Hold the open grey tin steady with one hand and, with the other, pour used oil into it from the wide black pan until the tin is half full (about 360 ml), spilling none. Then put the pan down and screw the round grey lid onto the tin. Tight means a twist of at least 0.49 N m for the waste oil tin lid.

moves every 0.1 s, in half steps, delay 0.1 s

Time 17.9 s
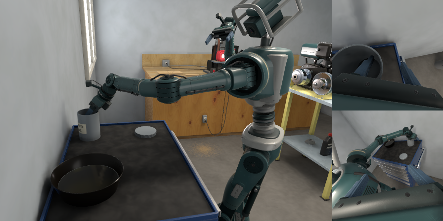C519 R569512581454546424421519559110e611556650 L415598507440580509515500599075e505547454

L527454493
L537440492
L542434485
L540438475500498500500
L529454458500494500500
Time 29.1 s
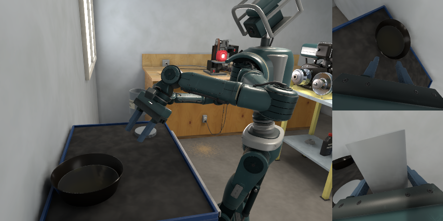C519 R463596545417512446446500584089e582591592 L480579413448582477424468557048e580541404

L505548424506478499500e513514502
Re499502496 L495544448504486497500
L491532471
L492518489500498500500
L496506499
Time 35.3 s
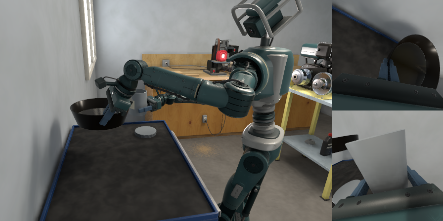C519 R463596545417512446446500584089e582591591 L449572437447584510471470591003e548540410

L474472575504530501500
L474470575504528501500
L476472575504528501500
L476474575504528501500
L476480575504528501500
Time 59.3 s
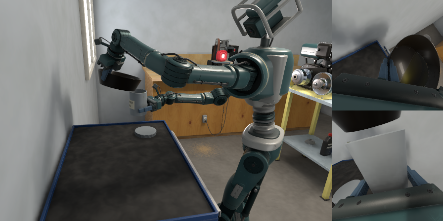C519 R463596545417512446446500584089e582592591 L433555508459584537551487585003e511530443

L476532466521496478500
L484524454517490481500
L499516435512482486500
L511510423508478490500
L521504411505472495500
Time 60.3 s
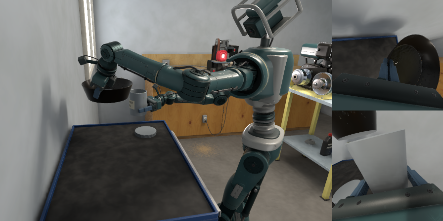C519 R463596545417512446446500584089e582592591 L437563470457583535512466593003e528537421

L532522403502464500500
L535528407502462500500
L537534408502462500500e565514463
Re498502502 L535536409502462498500e562516469
L535536407502464498500e559514476
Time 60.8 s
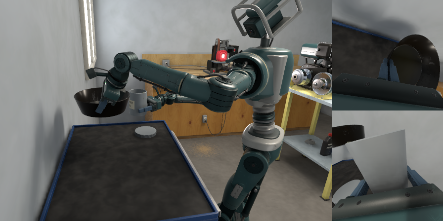C519 R463596545417512446446500584089e582592592 L446571445448584518479467592003e545540411

R500496500500500500500 L535534407502464500500
R502498500 L537538408502462500500
L537540408502462500500
L533542411502462500500
L534548413502462500500e543510491
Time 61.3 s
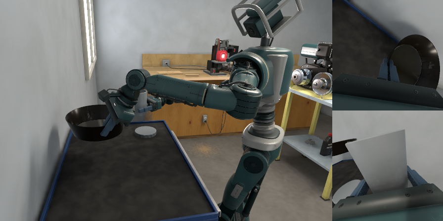C519 R463596545417512446446500584089e582591591 L455581420446584500448467579003e559541406

L530554416500462500500
L529560420500462502500
L528562426502464500500
L525560435502468500500
L519556446500474500500
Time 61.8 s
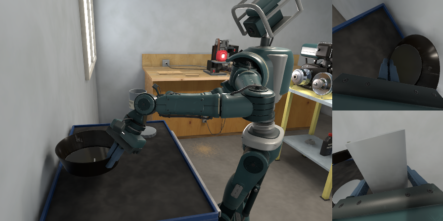C519 R463596545417512446446500584089e582591591 L463597398450584481424467556003e565542405

L516548461500482502500e502506500
L509534480500490502500e500508500
L505524491e500508500
L502512500
L502504500502500502500
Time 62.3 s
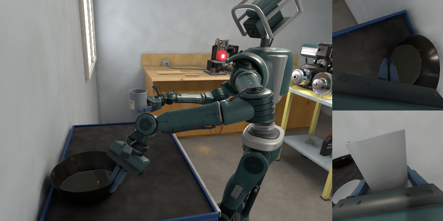C519 R463596545417512446446500584089e582592592 L466608391453584474418468547003e565543405

hold
hold
L500500502
hold
hold
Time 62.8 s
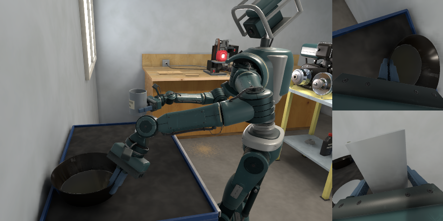C519 R463596545417512446446500584089e582592592 L466608391453584475418467546003e565543405

hold
hold
L500502500498500502527
hold
hold
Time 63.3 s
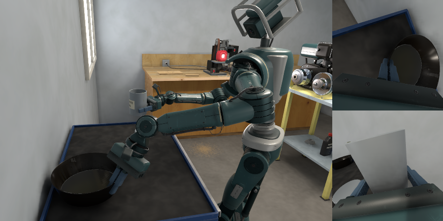C519 R463596545417512446446500584089e582592592 L466608391452584474418468547011e565543405

hold
hold
hold
hold
L502498502
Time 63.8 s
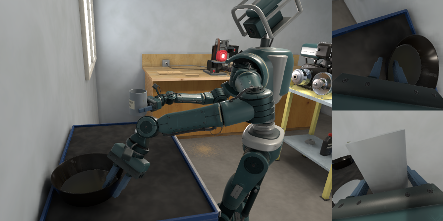C519 R463596545417512446446500584089e582592592 L466608391452584474418467547030e565543405

L507488503
L515474507
L525460518500500500540
L531452537502500498540
L531454560503498493540
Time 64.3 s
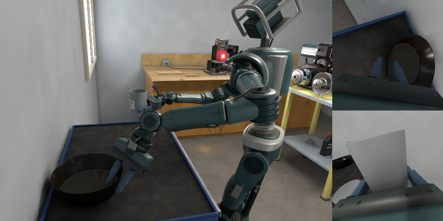C519 R463596545417512446446500584089e582592592 L470602394452584474418467547038e570542404

L522466583506498489540e496498501
L515478601507498485540e478498502
L513486609509498484540e462496504
L513488611509498484540e451498508
L513486613509498482500
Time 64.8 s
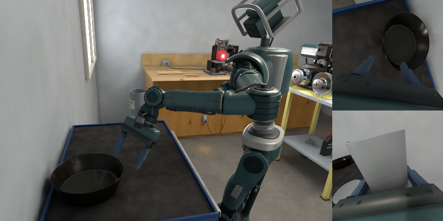C519 R463596545417512446446500584089e582591591 L475595418462590479414474543083e565541405

L511484614509498482500
L513484613509498484500
L513488611509498484500
L513492611509498484500
L513498613510498486500
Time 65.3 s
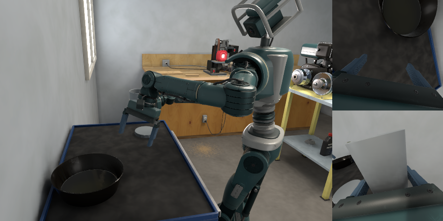C519 R463596545417512446446500584089e582591591 L477592449476596486410483539110e547539410

L513506613508498486500
L513510613508498486500
L511510612508498486500
L511510612508498486500
L513508613508498486500e430494563
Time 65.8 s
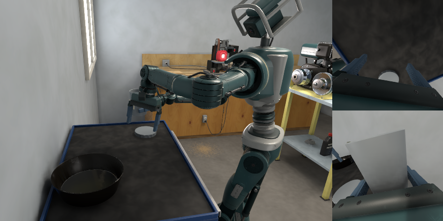C519 R463596545417512446446500584089e582591591 L480593479489599493407492536110e527539423

Re502496498 L513508609508498486500e436492566
L512506604508498488500e446494566
L508504582507498491500e459498554
L506502556505500495500
L503502528504500497500
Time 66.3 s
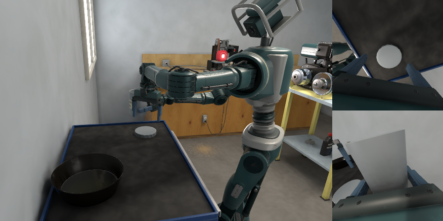C519 R463596545417512446446500584089e582591591 L482595505499600499406500534110e513537438

L502500510
hold
hold
hold
hold
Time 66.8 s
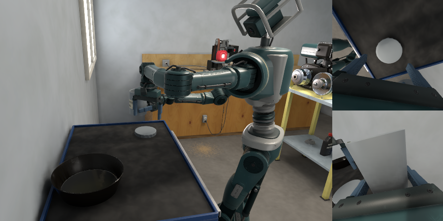C519 R463596545417512446446500584089e582591591 L483595507500600500406500534110e513538439

L500500498
hold
L500500498
hold
hold
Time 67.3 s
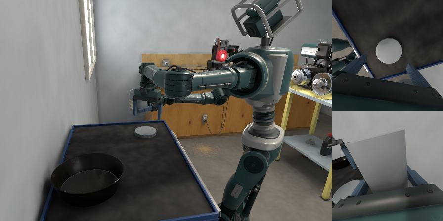C519 R463596545417512446446500584089e582591591 L482596507500600500406500534110e513538438

L500512498
L497528496
L495546495
L495558495
L497564496
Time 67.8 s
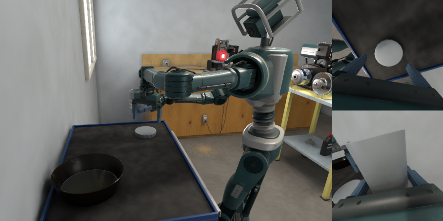C519 R463596545417512446446500584089e582591591 L482603506500600500406500534110e513540438

L498558498
L498544500
L500528500
L502514500
hold
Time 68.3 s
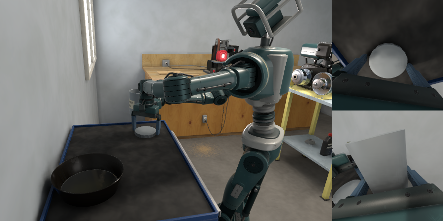C519 R463596545417512446446500584089e582591591 L481615505500600500406500534110e512543439

hold
L500500500500500500474
hold
hold
hold
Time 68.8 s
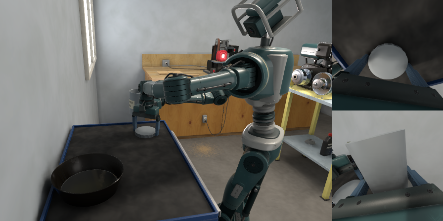C519 R463596545417512446446500584089e582591591 L481615506500600500406500534099e512543439

hold
hold
hold
hold
hold
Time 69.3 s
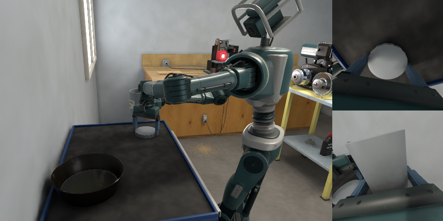C519 R463596545417512446446500584089e582591591 L481615506500600500406500534098e512543439

hold
L500488500
L500472500
L499446504500498500500
L499422506500496500500
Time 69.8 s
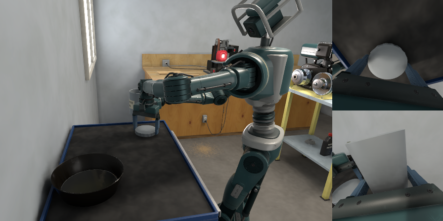C519 R463596545417512446446500584089e582591591 L481611506500600500406500534098e512542439

Re500502500 L497404509500494500500e498470502
L498394511500492500500e495464509
L496390515500490500500
L494392521500490500500
L488406537500492498500
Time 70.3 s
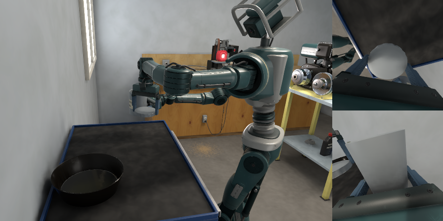C519 R463596545417512446446500584089e582592591 L480585509500600500404500527098e511534441

L483418554500492500500
L476434575498490500500
L473448588498490500500
L470470596500492500500
L470488596502492502500
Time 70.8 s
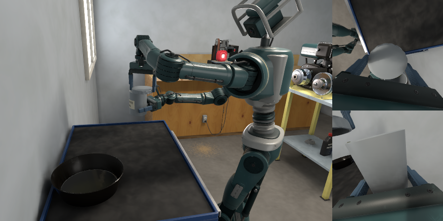C519 R463596545417512446446500584089e582592591 L474566527501600499402501519098e503526463

L473510588500492502500
L476526575500494502500
L482532550500496502500
L490530524
L495520509
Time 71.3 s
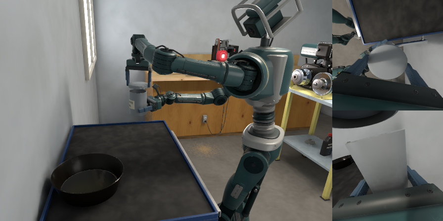C519 R463596545417512446446500584089e582592591 L468570546501600499401501514098e501527480

L498510502
hold
hold
hold
L502502498
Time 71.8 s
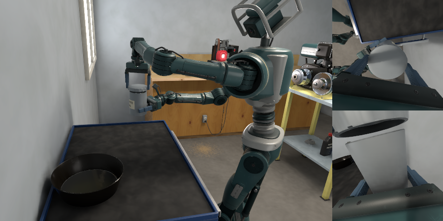C519 R463596545417512446446500584089e582592591 L467573546500600500401500514098e501528480

L502506498
L502510498
L502512498
L500516500
L500518500
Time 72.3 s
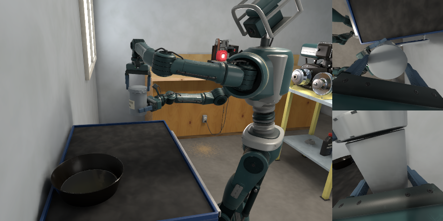C519 R463596545417512446446500584089e582592591 L468575546500600500401500514098e500529479

L500518500
L500518498
hold
hold
hold
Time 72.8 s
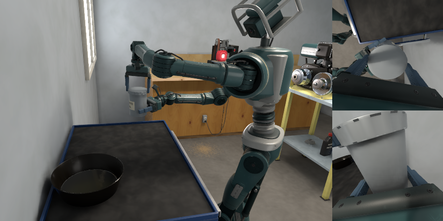C519 R463597545417513446446502584089e582592591 L467577546499600501401499514098e500530478

hold
hold
hold
L504512497
L504508497
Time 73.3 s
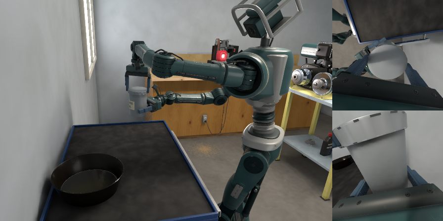C519 R463597545417513446446502584089e582592591 L467576546499600501401499514098e500530478

L504504497
L502502500
hold
L502506502
hold
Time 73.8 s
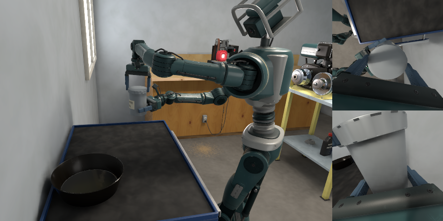C519 R462596545417513446446501584089e582591591 L467575546499600500401499514098e500529479

L502508502500500498500
L502512502
L502516500
L502518500
L502518498
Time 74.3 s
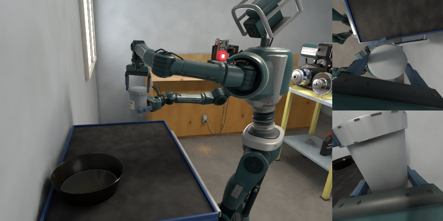C519 R463597545417513446446502584089e582592591 L467576546499600501401499514098e500530479

hold
hold
hold
L502506500
L504498499
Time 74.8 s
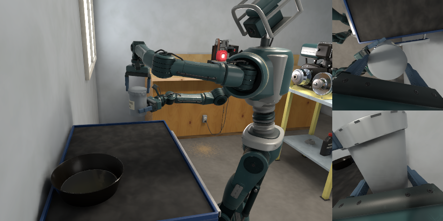C519 R463597545417513446446502584089e582592591 L467577546499600501401498514098e500530478

L504490499
L504486499e501486506
L502488500
L500490500
hold
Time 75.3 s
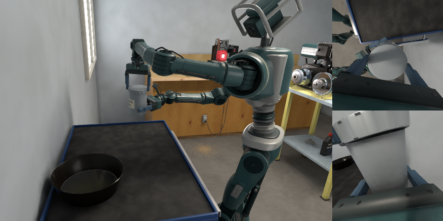C519 R463595545417512446446500584089e582591591 L467574546500600500401500514098e501528479

hold
hold
hold
L500502500
L500506498
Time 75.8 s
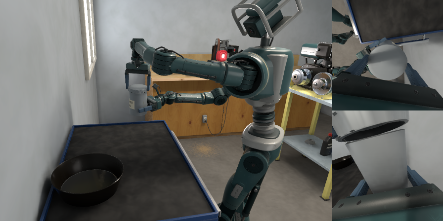C519 R463596545417512446446500584089e582591591 L467573546500600500401500514098e501528479

L500508498500498500500
L500506500500494500500
L500504502500490500500
L500502502500488500500
L500502502500486500500
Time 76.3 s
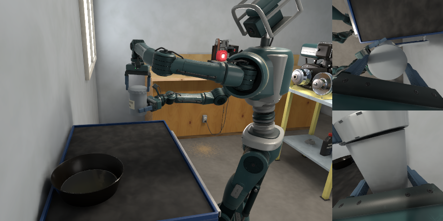C519 R463596545417512446446500584089e582591591 L467575546500600500400500509098e501528479

L500504500500486500500
L500504500498486500500
L500504500496486501500
L502504500494488501500
L502506500494492501500
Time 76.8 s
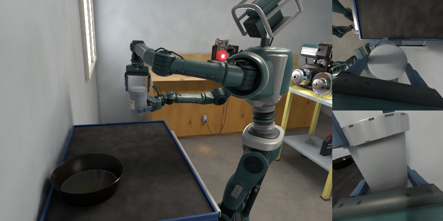C519 R463596545417512446446500584089e582591591 L467576546500600498400500496098e500528481

L500508498496496499500
L500508498498498498500
L500506500
hold
hold
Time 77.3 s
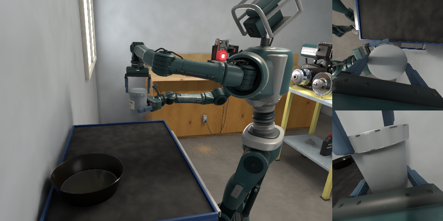C519 R463596545417512446446500584089e582591591 L467578546501600495400501493098e500529482

hold
hold
hold
hold
hold
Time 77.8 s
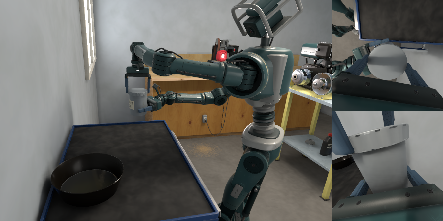C519 R463596545417512446446500584089e582591591 L467578546501600495400501493098e500529482

hold
hold
hold
L500500500500520502500
L500500500500544502500
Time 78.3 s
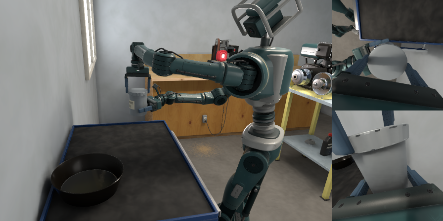C519 R463596545417512446446500584089e582591591 L467578546501600495400501494098e500529482

L500502500498570500500
L500502500498590500500
L500502500498598500500
L500502498498600500500
L500502498498600500500
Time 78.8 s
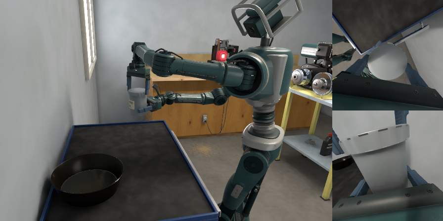C519 R463596545416512446446501584089e582592591 L467578546497600496422500562098e500530480

L500502500498600500500
L502502500498600500500
L502502500498600500500
L500502498496600501500
L500502498496602503500
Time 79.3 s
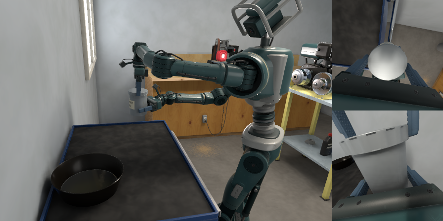C519 R463596545416512446446501584089e582592591 L467578546495600501501499600098e500531477

L500502498496602503500
L500502498496600501500e501496496
L500502498496592501500
L500500498496580503500
L500500498496568503500
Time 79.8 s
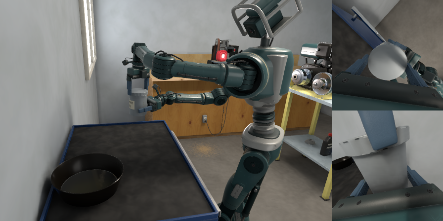C519 R463596545416512446446501584089e582592591 L467578546497600505578499563098e500531476

L500502498496558503500
L498502498496554501500
L500502498496554501500
L500500498498552502500
L502500498498546502500
